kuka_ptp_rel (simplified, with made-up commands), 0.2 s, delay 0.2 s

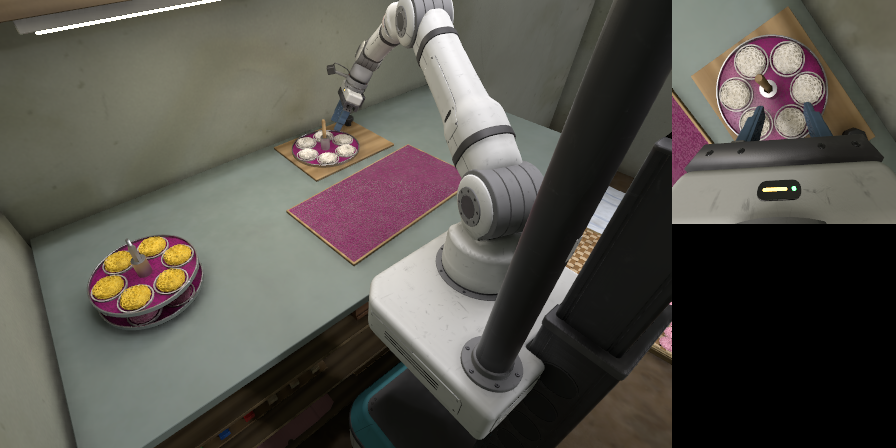R joints 22 57 67 33 57 78, 744 -167 888, 23 40 -89, 88 -48 1, 56. Torso joints 500. Base. Camera -183 499 1469, 61 -42 -67, -60 -80 -4

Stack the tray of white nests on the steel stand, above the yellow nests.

PTP_REL {A1 -0.77, A2 -1.84, A3 1.66, A4 1.43, A5 -0.07, A6 -0.04}
GRIP(49.6)
